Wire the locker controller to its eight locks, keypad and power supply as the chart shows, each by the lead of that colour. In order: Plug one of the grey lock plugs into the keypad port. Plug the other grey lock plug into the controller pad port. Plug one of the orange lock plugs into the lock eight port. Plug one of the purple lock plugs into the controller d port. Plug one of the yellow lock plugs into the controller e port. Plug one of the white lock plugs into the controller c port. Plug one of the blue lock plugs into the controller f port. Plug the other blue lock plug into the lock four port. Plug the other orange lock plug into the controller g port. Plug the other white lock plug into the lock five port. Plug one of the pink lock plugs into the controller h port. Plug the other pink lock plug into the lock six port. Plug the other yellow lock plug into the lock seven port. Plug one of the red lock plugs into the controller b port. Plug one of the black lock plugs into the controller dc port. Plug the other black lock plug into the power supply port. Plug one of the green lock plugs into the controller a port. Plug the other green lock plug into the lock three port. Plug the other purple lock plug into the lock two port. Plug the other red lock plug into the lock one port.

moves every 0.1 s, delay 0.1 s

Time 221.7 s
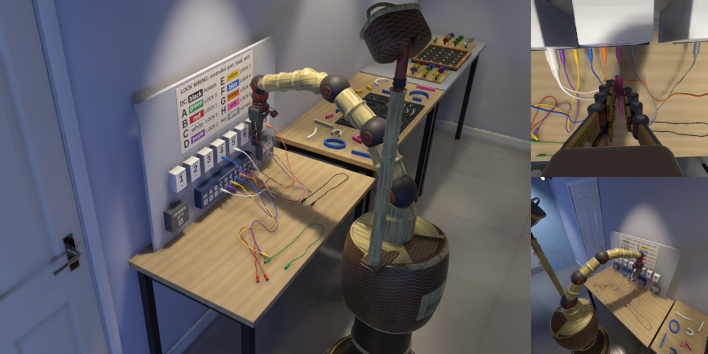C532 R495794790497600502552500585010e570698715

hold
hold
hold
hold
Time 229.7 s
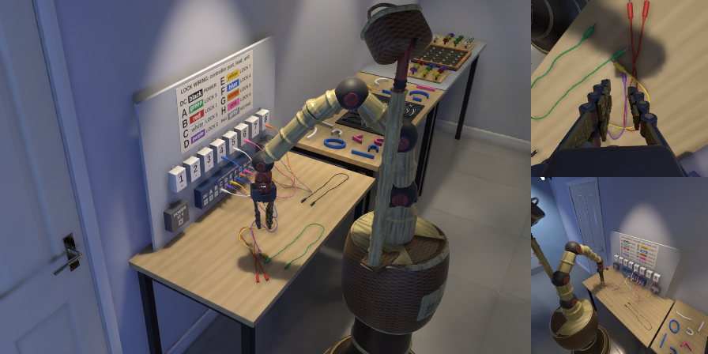C532 R505823675502600499409501459025e577679664

R500502496498463499500
R500502496498464498500
R500501496498465498500
R500501496499469499500
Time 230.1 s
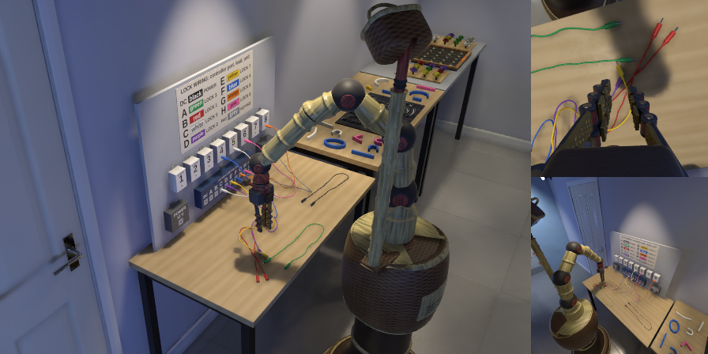C532 R505824673506600498442502419025e574681663

R500500497499475499500
R501500498500485499500
hold
hold
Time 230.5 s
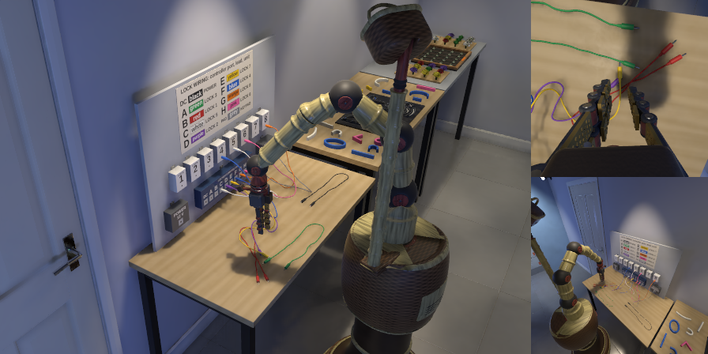C532 R504825672508600499463502407025e573681663

hold
R505514499499501500494
R508530498
R511543497499501500500
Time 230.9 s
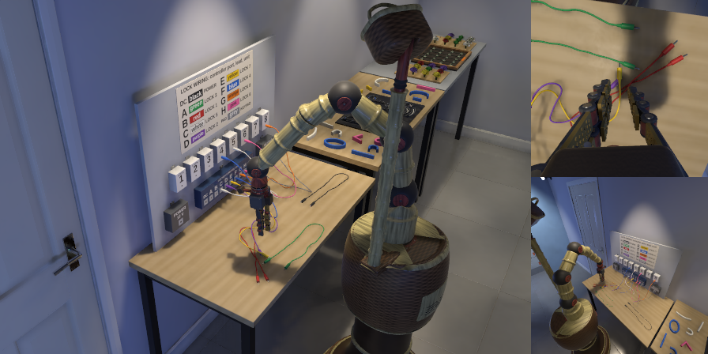C532 R506831672508600498462501407026e570684663

R510545497
R509545498499501500500e471524504
R506541499e472525504
R504533500e478522503
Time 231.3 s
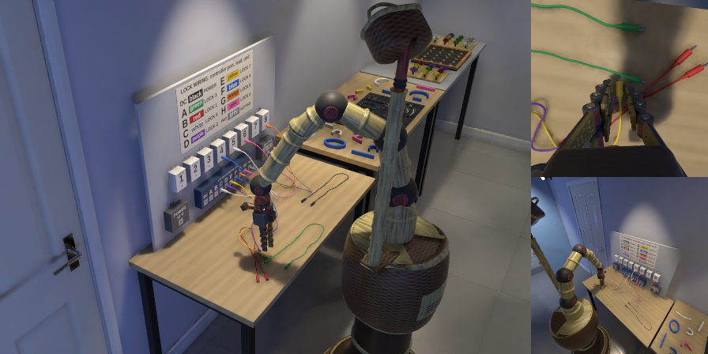C532 R508850671509600497461501408019e560693665

R503523499e485518502
R501509499e492509501
Re495505500
hold
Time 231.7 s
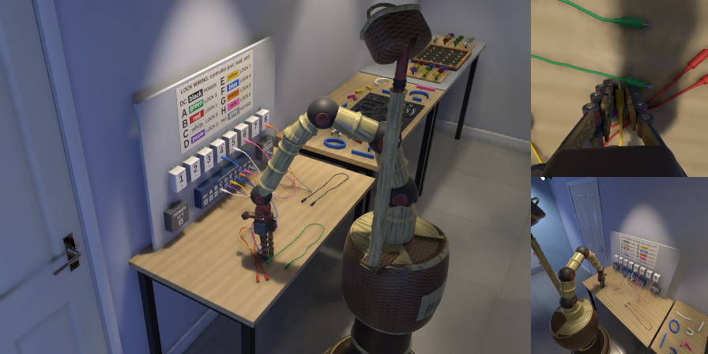C532 R509857671508600497461500408019e556697665

R501498501500500501494
hold
R501498500500500500500
hold
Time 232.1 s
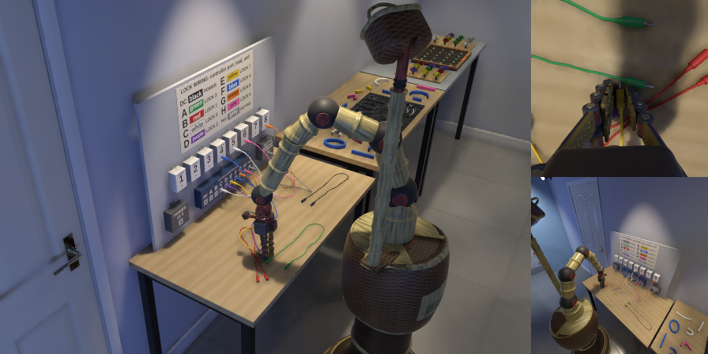C532 R509857671508600497461500408019e556697665

hold
hold
R500498500
R497498502
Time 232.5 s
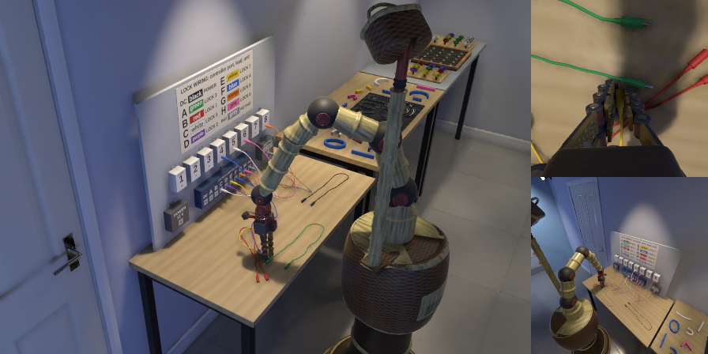C532 R509857671508600497461500408013e556697665

R493498504
R490499505
R491499504
R495501502
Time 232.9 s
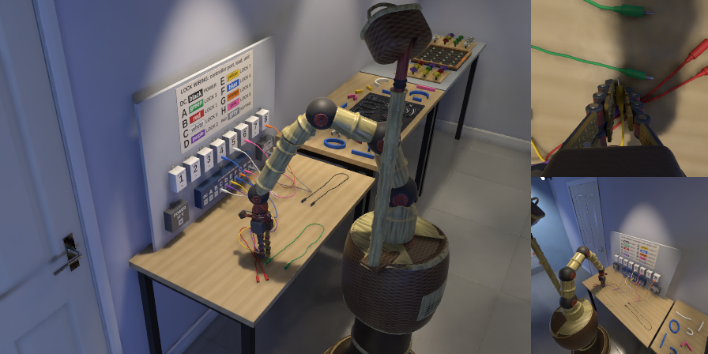C532 R504857673508600497461500408014e554699666

R499502501
hold
hold
hold
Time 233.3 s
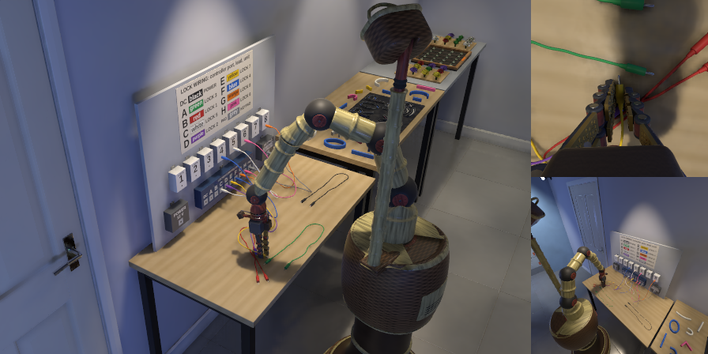C532 R504858673508600497461500408013e554699666

R504490498503494499506
R507484496505488498500
R506493496504490499500
R505510498502495499500
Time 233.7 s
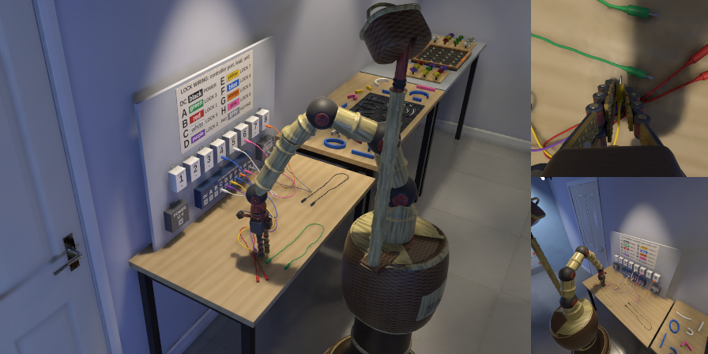C532 R506855672510599503473506404014e556697663

R502512500
hold
hold
R501500500
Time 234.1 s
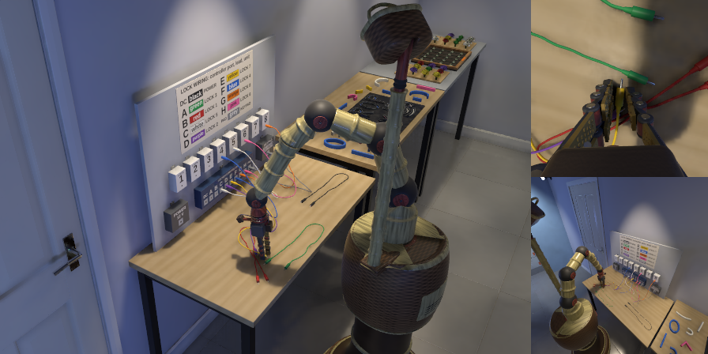C532 R506857672510599503474506404019e554699663

hold
hold
R501500500501500501481
hold
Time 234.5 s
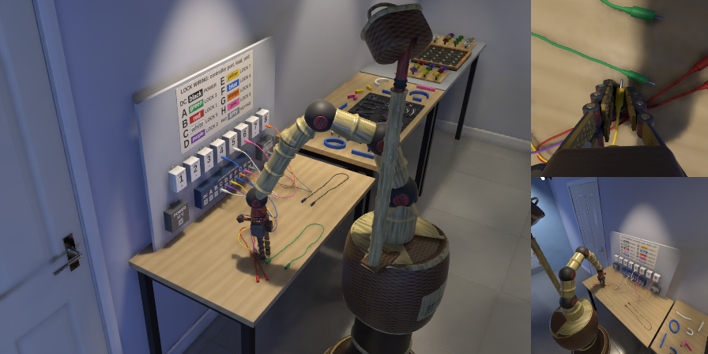C532 R506857672510599504474506404019e554699663

hold
R501500500500500500500
hold
hold
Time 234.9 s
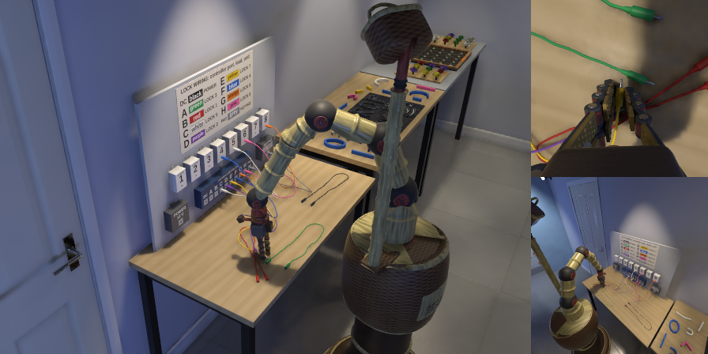C532 R505858671510599504474506404011e554699663

hold
hold
hold
hold
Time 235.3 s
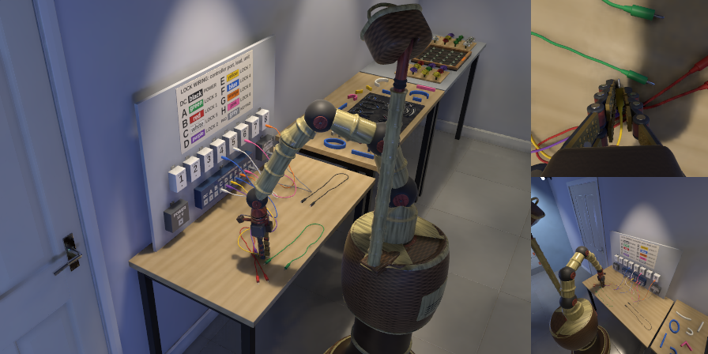C532 R505858671509599504474506404011e554699663

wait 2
R506489507
R511480515
R517482525
R521494531
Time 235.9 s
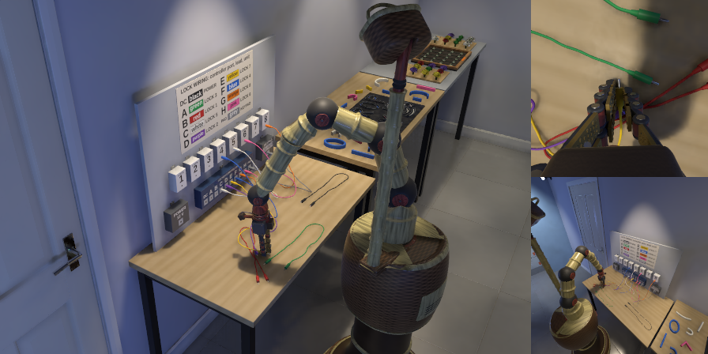C532 R509852677509600504474506404011e559694666

R516507525
R508513513501500499510
R503510504501500500509
R502503500
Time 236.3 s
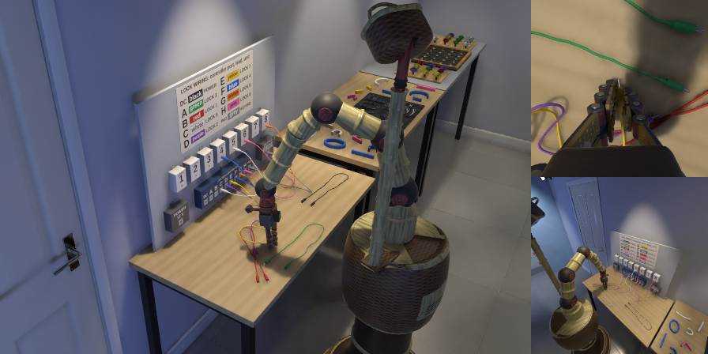C532 R513857684510599503474506404011e558697671

hold
hold
hold
hold
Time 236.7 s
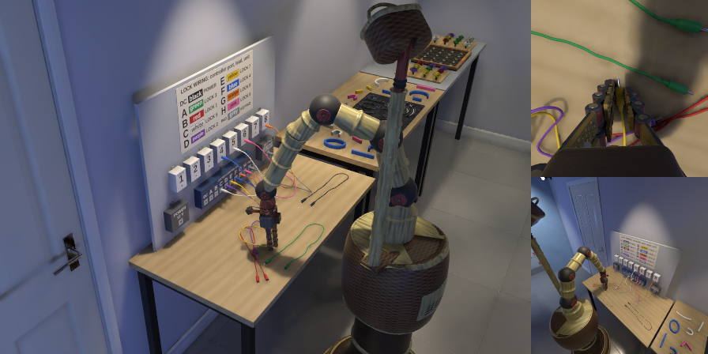C532 R514857684509600504474506404020e558696670

hold
R500498500
R493498502
R486499504
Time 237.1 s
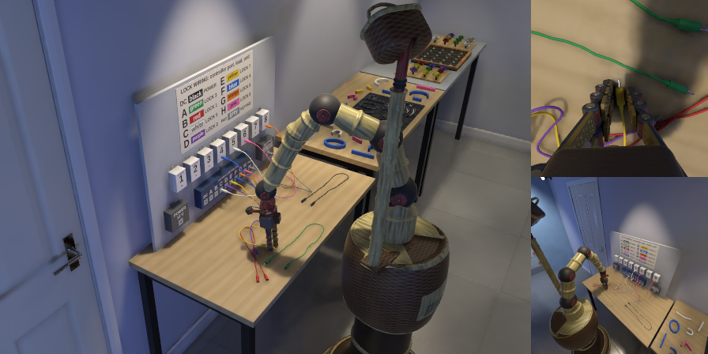C532 R512857685509599504474506404020e558697671

R489501504
R496502502500500500500
hold
hold
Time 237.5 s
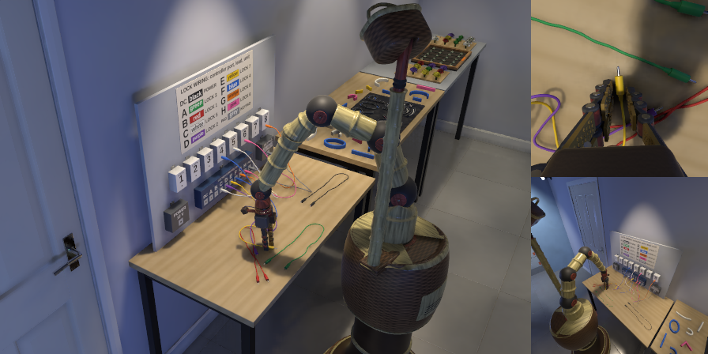C532 R509857685510599504474506404020e556698671

R501500500500500500480
hold
hold
hold
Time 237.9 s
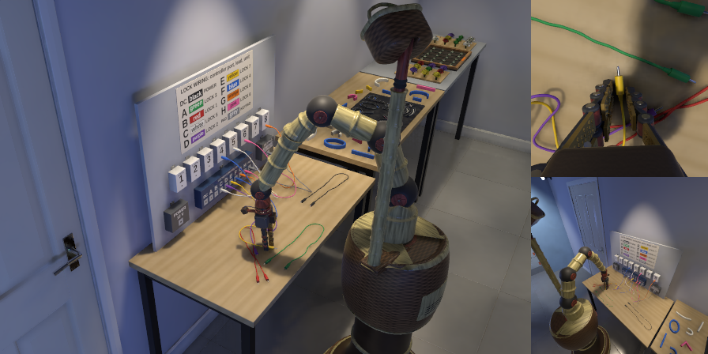C532 R509857685510599503474506404020e556699671

hold
hold
hold
hold
hold
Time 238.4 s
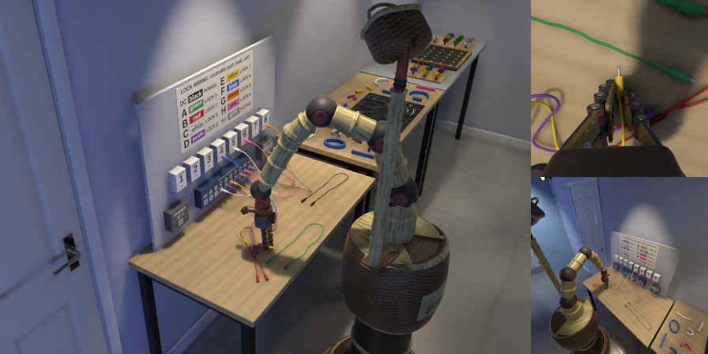C532 R509858685510599503474506404011e556699671

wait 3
R502499500
hold
hold
R498482503500504500500
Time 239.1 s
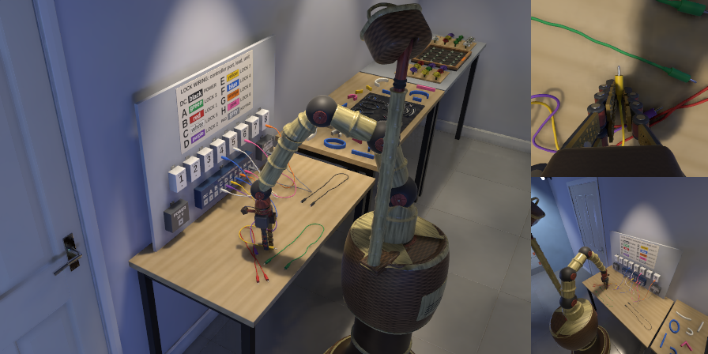C532 R509858685510599503474506404010e556699671

R495464508500510500500
R495449518500517500500
R501446527500523500500
R502445532499527500500
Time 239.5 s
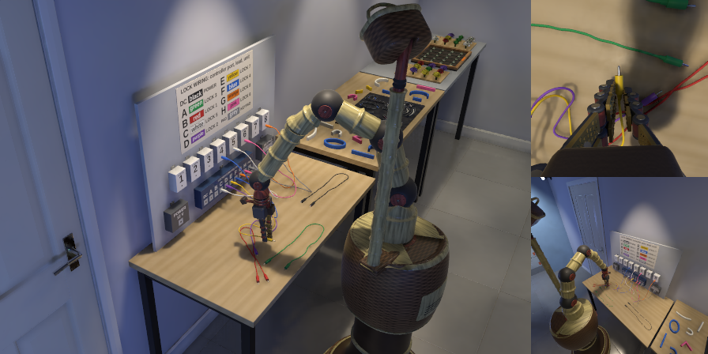C532 R507843691510600502457506410010e565689673

R503446534499528500500
R504447535500529500500
R504449536500531500500
R505455539500533499500
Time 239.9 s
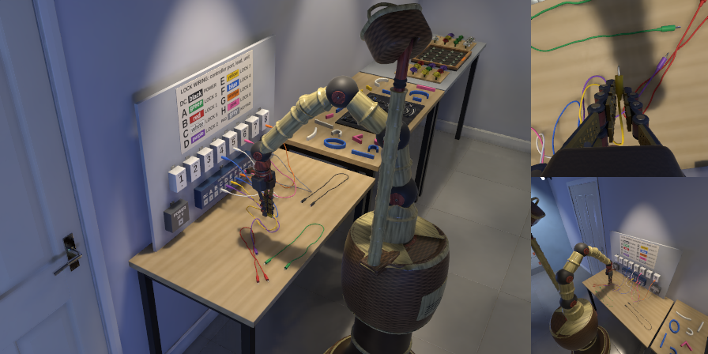C532 R509821705508600497424504435010e576680678

R505464542500535500500
R504475543500536500500
R504482543500536500500
R505487543500535500500
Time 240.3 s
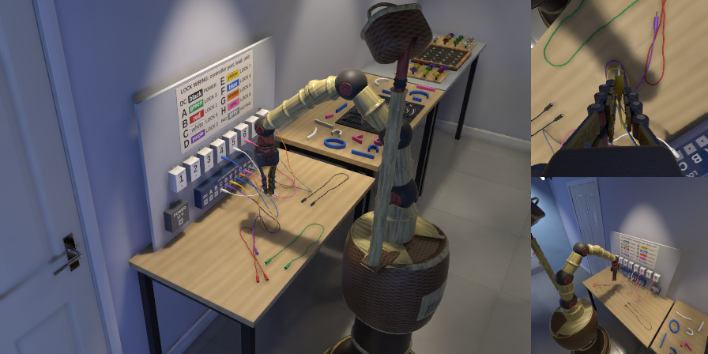C532 R510808722505600492402504480010e580679685

R505488543501535501500
R505489543501535501500
R506489542501535501500
R506489542501536501500
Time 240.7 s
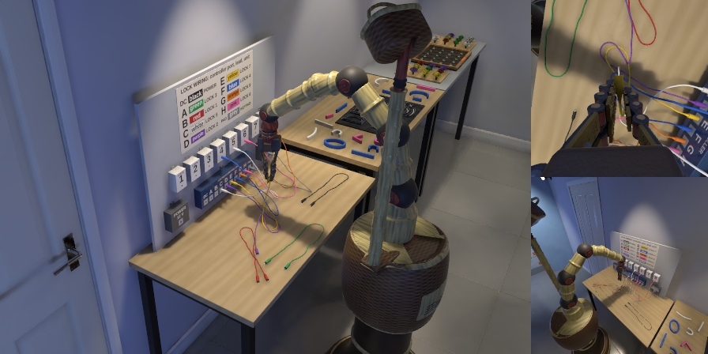C532 R511804740500600491405503531010e582680692

R505489543501536501500
R504489543501535500500
R505489543501535500500
R505489542501535500500
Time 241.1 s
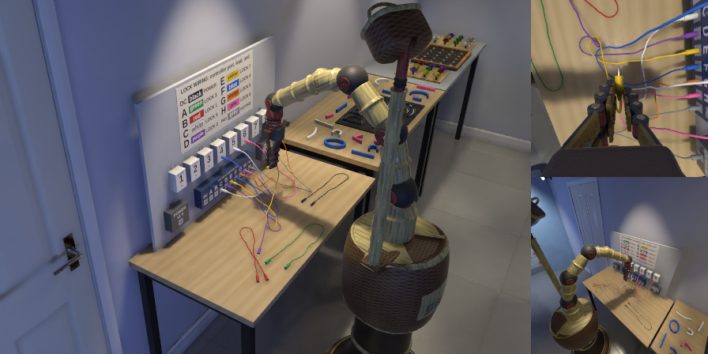C532 R513800761495600493438503578010e583682700

R505488542501535501500
R506489543502536500500
R506489543502536500500
R505489542502535500500
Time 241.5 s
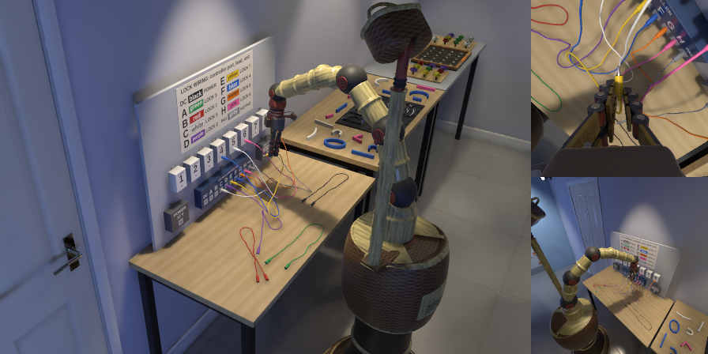C532 R514796777492600497479501598010e583685707

R505490542501535500500
R504489543501536500500
R502491543501534500500
R493497541502528500500
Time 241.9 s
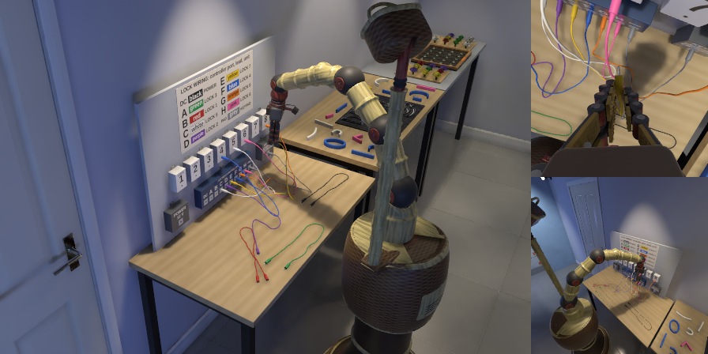C532 R516792797493600502536501593010e582690716

R483504536502520500500
R478505526501510500500
R480503514
R489499505501500501500
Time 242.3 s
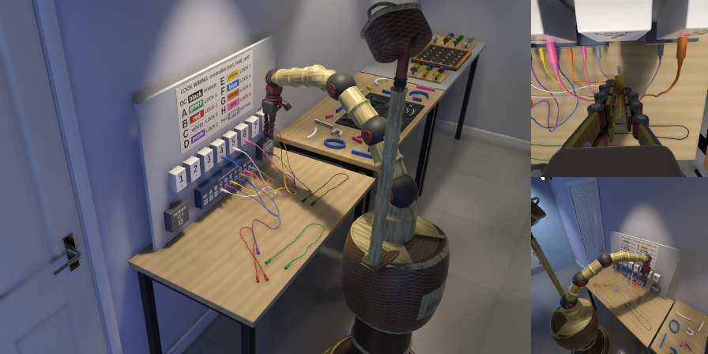C532 R509794809494600504553500585010e575701724

hold
hold
hold
hold
